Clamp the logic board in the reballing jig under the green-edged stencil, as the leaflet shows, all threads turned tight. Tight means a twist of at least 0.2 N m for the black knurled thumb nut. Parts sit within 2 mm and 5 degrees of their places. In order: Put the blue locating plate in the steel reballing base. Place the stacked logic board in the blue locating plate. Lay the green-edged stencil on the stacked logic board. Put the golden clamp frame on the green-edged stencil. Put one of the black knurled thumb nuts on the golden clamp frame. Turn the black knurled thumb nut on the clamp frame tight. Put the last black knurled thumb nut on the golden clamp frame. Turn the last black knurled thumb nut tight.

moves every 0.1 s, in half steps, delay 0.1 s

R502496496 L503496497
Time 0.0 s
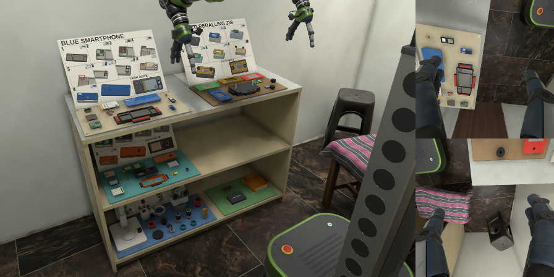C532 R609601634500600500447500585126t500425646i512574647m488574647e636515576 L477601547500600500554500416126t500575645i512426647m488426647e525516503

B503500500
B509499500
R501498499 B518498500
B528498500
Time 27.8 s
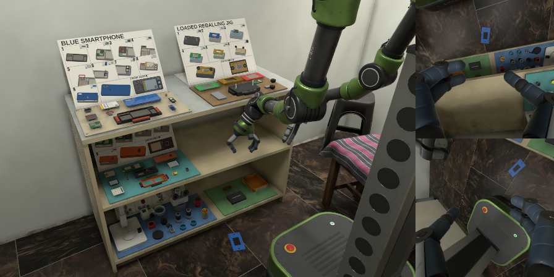C532 R587694557454579459533558575081t500451646i512549647m488549647e658610535 L538701545501600500402501479057t500538635i512464636m488464636e574612471

R501552499e499554501 L500552497e499554501
R501552499e499554501 L500552497e499554501
R501554499e497554503 L499554499e500554503
R500552500e499554501 L500552500e500554503
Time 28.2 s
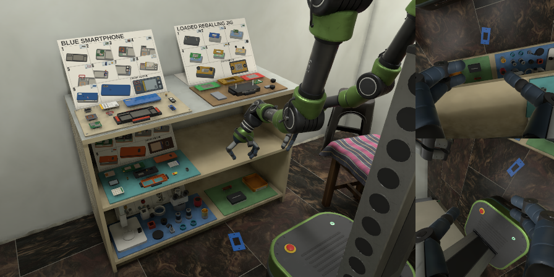C532 R587703557454579459533558575081t500451646i512549647m488549647e658619534 L538710545501600500402501479057t500538635i512464636m488464636e574621471

R500552500e499554501 L500552500e500554503
R500552500e499554501 L501552499e499554501
R501554499e499554501 L501554499e500554503
R501552499e499554501 L501552499e499554501
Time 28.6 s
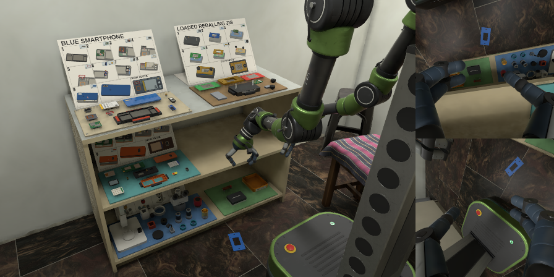C532 R587710557454579459533558575081t500451646i512549647m488549647e658628534 L538718545501600500402501479057t500538635i512464636m488464636e574630471

R501552499e499554501 L501552499e500554503
R500552497e500554500 L500550500e499554501
R500554497e499554501 L500554500e500554503
R499554499e499554501 L500554500e500554503
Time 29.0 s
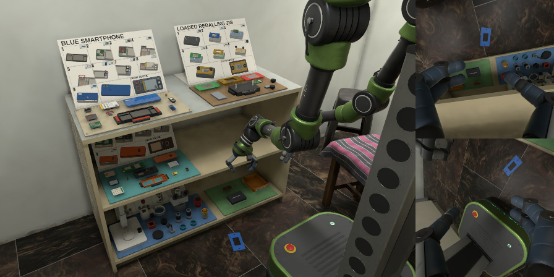C532 R587720557454579459533558575081t500451646i512549647m488549647e658637534 L538727545501600500402501479057t500538635i512464636m488464636e574638471

R500552500e499554501 L501552499e499554501
R500548500e501554499 L501548499e500554500
R501540499e504556493 L500540497e502554496
R501532499e504548493 L499532499e500546497
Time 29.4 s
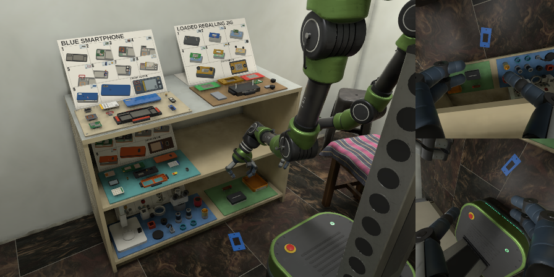C532 R587729557454579459533558575081t500451646i512549647m488549647e658646534 L538736545501600500402501479057t500538635i512464636m488464636e574647471

R501522499e502534496 L499524499e500532500
R501514499e500518500 L500514500e499518501
hold
hold
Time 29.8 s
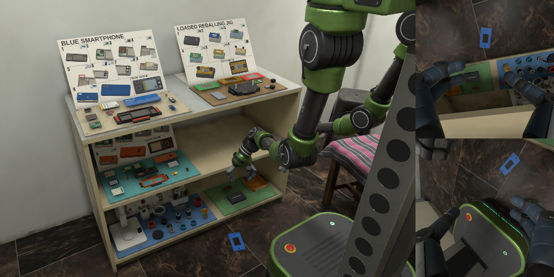C532 R587731557454579459533558575081t500451646i512549647m488549647e659650533 L538739545501600500402501479057t500538635i512464636m488464636e574652470

hold
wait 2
R500504500 L501504499
R499512499e499512501 L501512499e500512503
R499520499e499522501 L500520500e499522501
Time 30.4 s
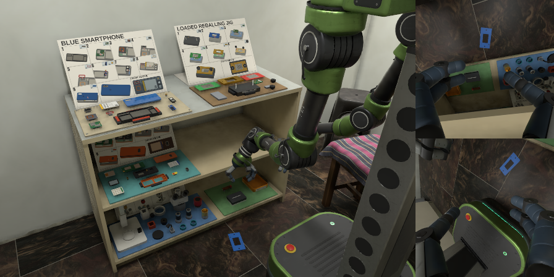C532 R587732557454579459533558575081t500451646i512549647m488549647e658650534 L538739545501600500402501479057t500538635i512464636m488464636e574652471

R501530499e500534500 L500530500e499534501
R501538499e500542500 L500538500e499542501
R501548499e499548501 L500548500e499548501
R500556500e497552506 L500556500e498552504
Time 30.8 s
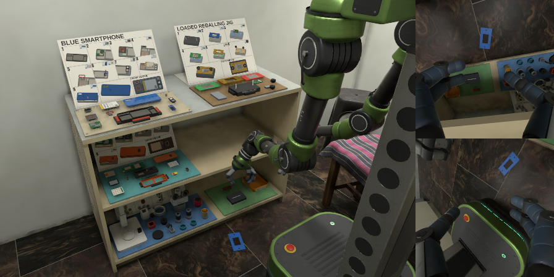C532 R587738557454579459533558575081t500451646i512549647m488549647e659657533 L538745545501600500402501479057t500538635i512464636m488464636e574658471

R500564500e493552510 L500564500e498554507
R500564500e494552508 L500564497e498554504
R501560499e497554506 L500560497e500554503
R500558500e498554504 L501556499e500554503
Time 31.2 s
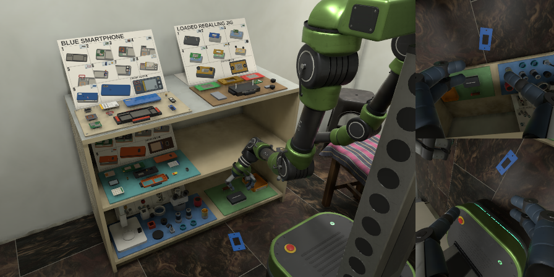C532 R587749557454579459533558575081t500451646i512549647m488549647e658665534 L538756545501600500402501479057t500538635i512464636m488464636e574667471

R500556500e497554503 L501556499e500554503
R500552500e499554501 L500552500e499554501
R500552500e499554501 L500552500e499554501
R501550499e500554500 L500550500e500554500
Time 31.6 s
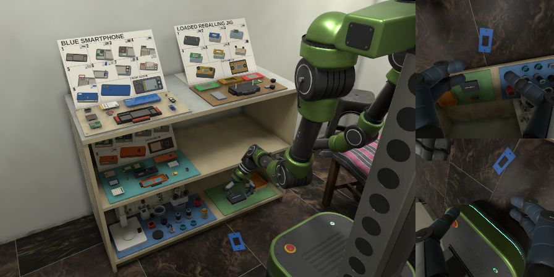C532 R587757557454579459533558575081t500451646i512549647m488549647e658674535 L538764545501600500402501479057t500538635i512464636m488464636e574676471

R501554499e499554501 L501554499e500554503
R501554499e499554501 L501554499e499554501
R500552500e499554501 L500552500e499554501
R500552500e500554500 L500550500e500554500
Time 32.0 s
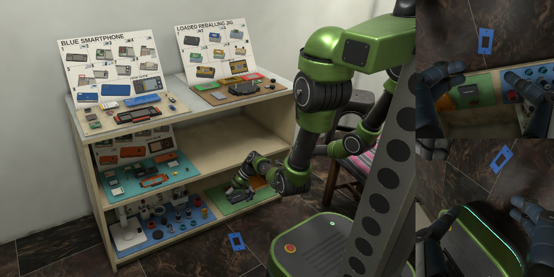C532 R587766557454579459533558575081t500451646i512549647m488549647e658683535 L538774545501600500402501479057t500538635i512464636m488464636e574684471

R499554499e499554501 L500554500e500554503
R500554497e499554501 L499554499e499554501
R500554500e499554501 L499554499e499554501
R500552500e500554500 L500552500e500554500
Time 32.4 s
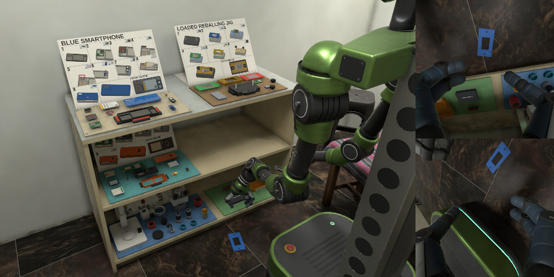C532 R587775557454579459533558575081t500451646i512549647m488549647e658691535 L538782545501600500402501479057t500538635i512464636m488464636e574693471

R500552500e500556500 L501552499e500554500
R500554500e499554501 L501554499e499554501
R501554499e499554501 L500554500e499554501
R501552499e500554500 L500552500e499554501
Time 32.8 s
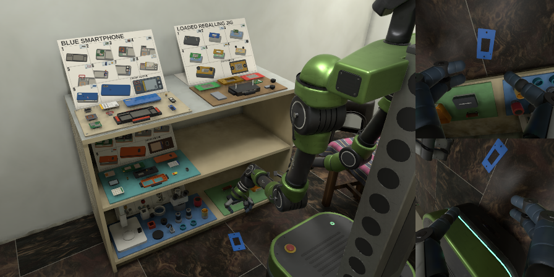C532 R587784557454579459533558575081t500451646i512549647m488549647e658700535 L538791545501600500402501479057t500538635i512464636m488464636e574702471

R500552500e499554501 L500552500e500554503
R500552500e500554500 L500552500e500554500
R500552500e499554501 L501554499e500554500
R500554500e499554501 L500554500e499554501
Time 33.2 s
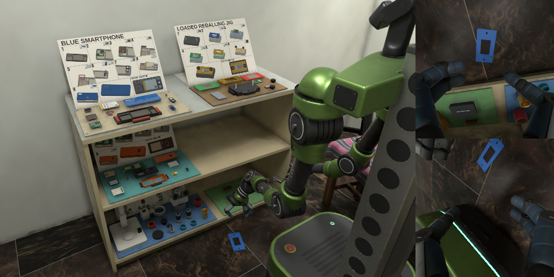C532 R587792557454579459533558575081t500451646i512549647m488549647e658709535 L538799545501600500402501479057t500538635i512464636m488464636e574711471

R501554499e500554500 L500552500e500554500
R500552500e500554500 L500552500e500554500
R500552500e500554500 L500552500e500554500
R500552500e500554500 L501554499e500554500
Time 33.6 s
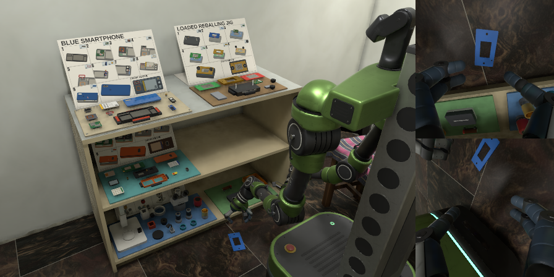C532 R587802557454579459533558575081t500451646i512549647m488549647e658718535 L538809545501600500402501479057t500538635i512464636m488464636e574720471

R500554500e499554501 L500554500e499554501
R500554500e500554500 L500554500e500554500
R500554500e499554501 L500554500e499556501
R500552500e500556500 L500552500e500556500
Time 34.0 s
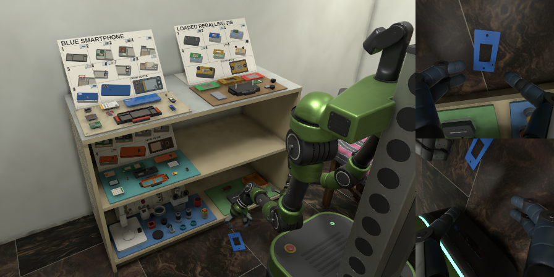C532 R587811557454579459533558575081t500451646i512549647m488549647e658727535 L538818545501600500402501479057t500538635i512464636m488464636e574729471

R500546500e503558494 L500546500e500556497
R501538499e506556492 L500538500e502554496
R501530499e504544493 L500528500e502542496
R500520497e502528496 L500520500e501526499
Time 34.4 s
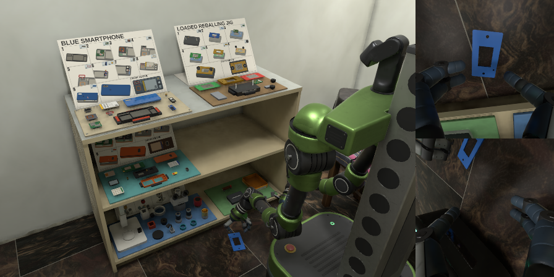C532 R587817557454579459533558575081t500451646i512549647m488549647e659736533 L538824545501600500402501479057t500538635i512464636m488464636e574737471

hold
hold
R500502500
hold
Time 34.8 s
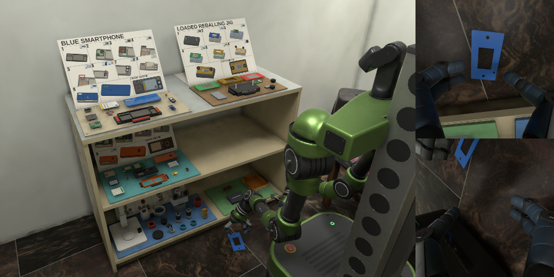C532 R587819557454579459533558575081t500451646i512549647m488549647e659737533 L538826545501600500402501479057t500538635i512464636m488464636e574739471

hold
hold
L500504500
L499510501
L500526506
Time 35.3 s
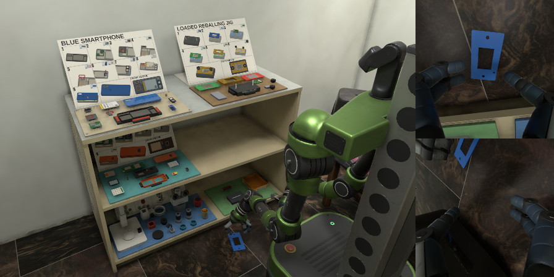C532 R587819557454579459533558575081t500451646i512549647m488549647e659737533 L538827545501600500402501479057t500538635i512464636m488464636e574739471

L498542510
L501554513
L500558514
L500546511
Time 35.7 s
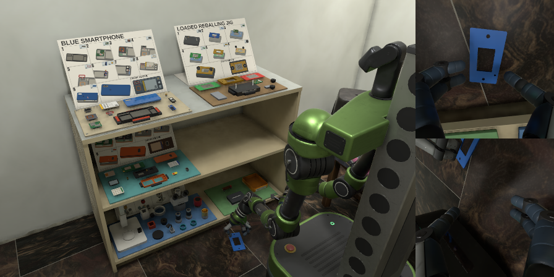C532 R587819557454579459533558575081t500451646i512549647m488549647e659737533 L538835547501600500402501479057t500538635i512464636m488464636e573737477

L498530507
L500514503
hold
hold
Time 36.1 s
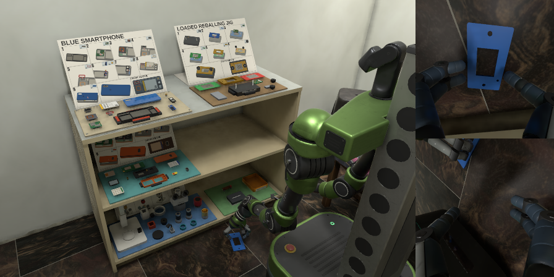C532 R587819557454579459533558575081t500451646i512549647m488549647e659737533 L538838548501600500402501479057t500538635i512464636m488464636e572736481

hold
hold
hold
L500500500
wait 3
L499500501
L499502501499502501500
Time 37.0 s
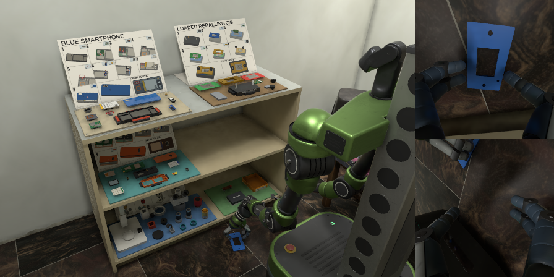C532 R587819557454579459533558575081t500451646i512549647m488549647e659737533 L537839548501600500402501479057t500538635i512464636m488464636e572736481

L499506501
L501508501
L501512501
L501512501
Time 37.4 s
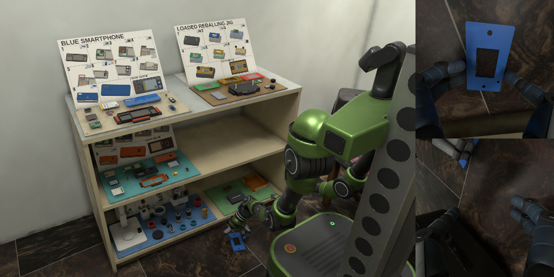C532 R587819557454579459533558575081t500451646i512549647m488549647e659737533 L537840548500600500402500480057t500538635i512464636m488464636e571736483

L500514500
L499514499
L499514499
L500512500
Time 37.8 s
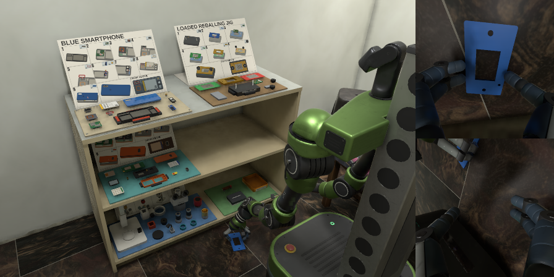C532 R587819557454579459533558575081t500451646i512549647m488549647e659737533 L537842548500600499402500480057t500538635i512464636m488464636e571735485

R500498500 L500510500
hold
L500498500t500500501
hold
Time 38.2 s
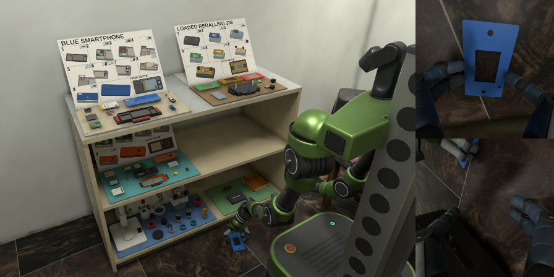C532 R587819557454579459533558575081t500451646i512549647m488549647e659737533 L537843548500600500402500480057t500538635i512464636m488464636e571735486

L501498499
hold
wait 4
L500502500
hold
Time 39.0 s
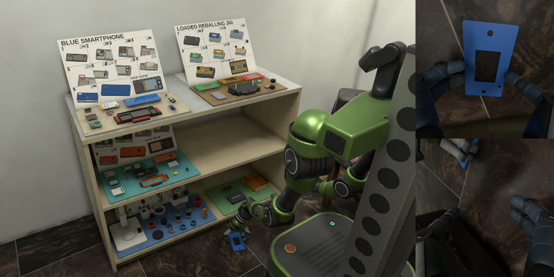C532 R587819557454579459533558575081t500451646i512549647m488549647e659737533 L537843548500600500402500480057t500538636i512464636m488464636e571735486

L500502500
hold
Lt500499500
L501502499
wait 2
Lt500495494m500505494
hold
Lt500495495m500500501
L500502500t500499501i500502499m500501501
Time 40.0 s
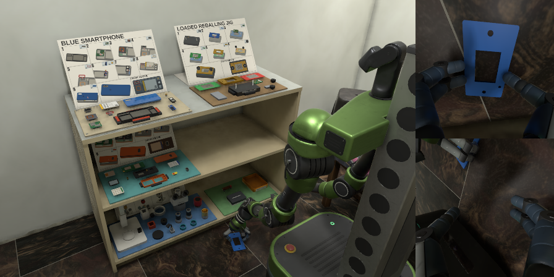C532 R587819557454579459533558575081t500451646i512549647m488549647e659737533 L538843548500600500402500480051t500534631i512464636m488467631e571735486

Lt500496501i500506499m500503500
Lt500493500i500508498m500505499
Lt500497500i500504499m500502499
Lt500497498i500505497m500504498
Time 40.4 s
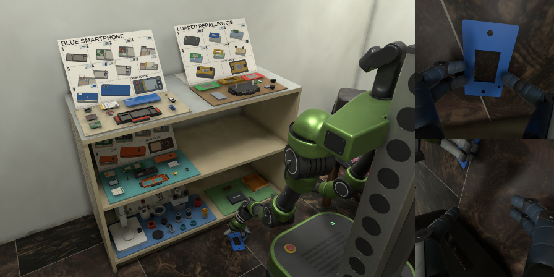C532 R587819557454579459533558575081t500451646i512549647m488549647e659737533 L538843548500600500402500479044t500530631i512467635m488470632e571735486

Lt500497497i500506495m500504497
L499500499t500496497i500507495
Lt500497499i500504497
Lt500504501i500498500m500496501
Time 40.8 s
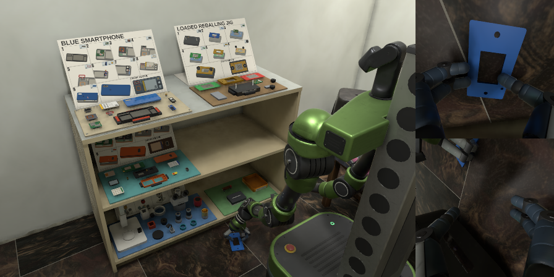C532 R587819557454579459533558575081t500451646i512549647m488549647e659737533 L537844548500600499402500480036t500526628i512473630m488474629e571735486

Li500497501
hold
Lt500502501
hold
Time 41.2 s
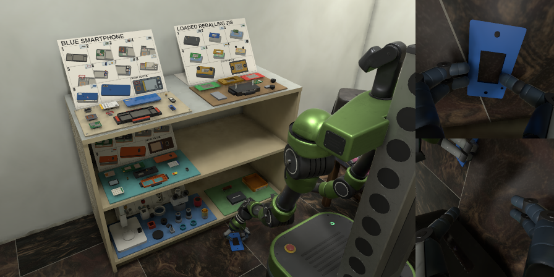C532 R587819557454579459533558575081t500451646i512549647m488549647e659737533 L537844548500600500402500480044t500531630i512470631m488470630e571735486

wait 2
L500494500t500495500i500505500m500507500
L500490500m500510500
L506486500500504500500t500495500i500505500m500505500
L508484500501508501500t500495500i500505500m500505500
L514486503t500495500i500505500
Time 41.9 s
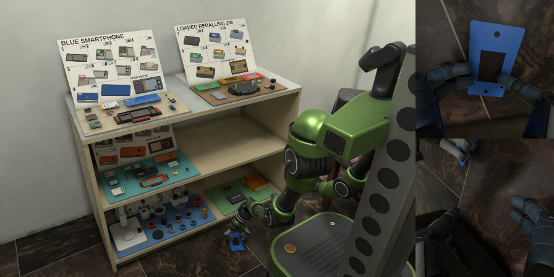C532 R587819557454579459533558575081t500451646i512549647m488549647e659737533 L538842548500600500402500481031t500525629i512476631m488477631e571735484

L517492503t500499500i500501500m500502500
L518496505t500496498i500503499m500504499
L518498505t500498500i500501500m500501500
L515500505t500496498i500503499m500503499
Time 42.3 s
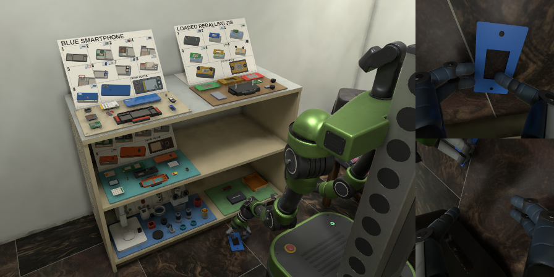C532 R587819557454579459533558575081t500451646i512549647m488549647e659737533 L540841549500600500401500483025t500521629i512479630m488481630e573736483

L511500503t500500501i500501500m500499500
L507498502t500501501
hold
hold
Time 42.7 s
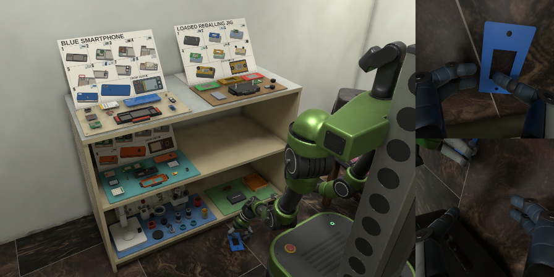C532 R587819557454579459533558575081t500451646i512549647m488549647e659737533 L542841549500600500401500483023t500520629i512480630m488481630e573736483

hold
L500500500
L500504500
L500506500
L500510500
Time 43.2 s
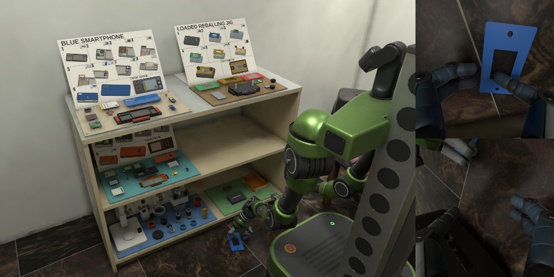C532 R587819557454579459533558575081t500451646i512549647m488549647e659737533 L542842549500600500401500483024t500521629i512480630m488480630e573736483

L500512500
L500514500
L500514500
L500514500
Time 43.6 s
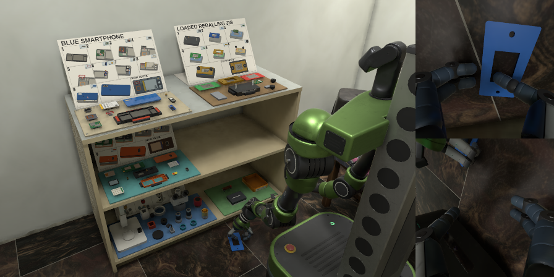C532 R587819557454579459533558575081t500451646i512549647m488549647e659737533 L542844549500600500401500483024t500521629i512480630m488480630e572735486

L500512500
L500508500
L500498500
Lt500501501
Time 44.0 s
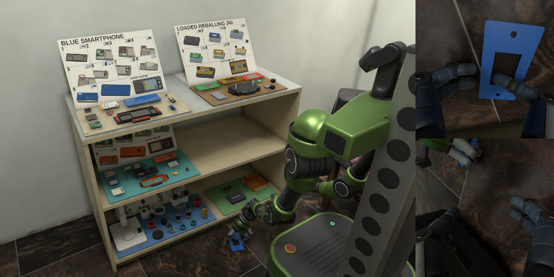C532 R587819557454579459533558575081t500451646i512549647m488549647e658737533 L542845549499600500401499483023t500520629i512480630m488480630e572734487

hold
Lt500501501
Lt500501501
hold
L501500499
hold
L501502499
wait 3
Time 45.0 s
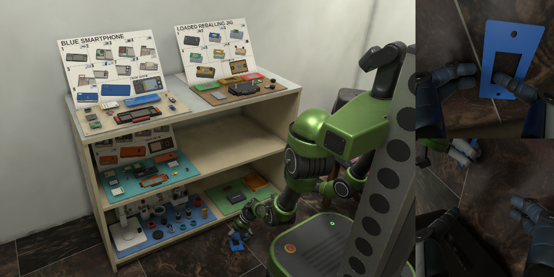C532 R587819557454579459533558575081t500451646i512549647m488549647e659737533 L542845550499600500401500483024t500521630i512480630m488480630e572734487

Lt500495500i500504500m500504500
hold
Lt500495500i500504501m500504501
Lt500495500i500504501m500504501
Lt500495500i500505500m500505500
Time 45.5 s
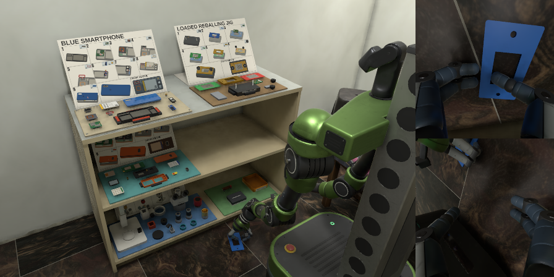C532 R587819557454579459533558575081t500451646i512549647m488549647e658737533 L542845550499600500401499483015t500517629i512485631m488484631e572734487

Lt500495500i500505500m500505500
Lt500495500i500505500m500505500
Lt500499500i500501500m500501500
Lt500498498i500501498m500502498
Lt500497497i500502498
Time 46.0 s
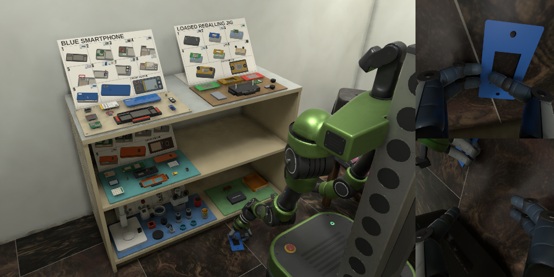C532 R587819557454579459533558575081t500451646i512549647m488549647e659737533 L542845550500600500401500483008t500514630i512488631m488488631e572734487

hold
Lt500497499i500503499m500503499
hold
hold
Lt500496499
Li500504498m500504498
L500504500t500495498
Li500505498m500505498
Lt500495497
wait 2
L500500500
hold
L499498499
L500496497
